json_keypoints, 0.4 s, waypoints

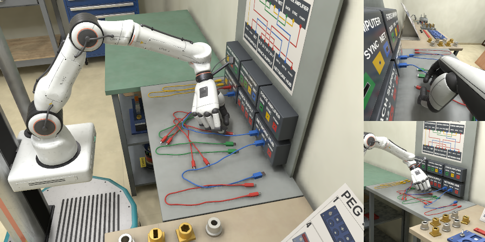R 712 -93 28, 42 -21 -88, -44 -90 0, 4, tips 25 48 154, 26 86 157, 9 62 106, -14 57 94, -30 56 85. Base. Camera 428 -953 775, 11 78 -62, 99 -16 -3
{"arm": {"points": [661.9, -68.2, 133.9, 717.2, -82.2, 27.7, 706.7, -103.9, 27.8], "thumb": [24.6, 48.3, 154.5], "index": [25.7, 85.7, 156.6], "middle": [8.9, 61.7, 105.5], "ring": [-14.0, 57.2, 94.1], "little": [-29.9, 55.7, 84.8]}, "base": [0.0, 0.0, 0.000]}

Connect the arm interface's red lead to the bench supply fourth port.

{"arm": {"points": [667.4, -71.3, 107.5, 723.1, -85.3, 1.4, 712.3, -107.1, 1.5], "thumb": [24.7, 48.0, 154.6], "index": [25.7, 85.6, 156.6], "middle": [8.8, 62.3, 105.4], "little": [-29.5, 55.7, 85.0]}, "base": [0.1, -0.3, 0.000]}
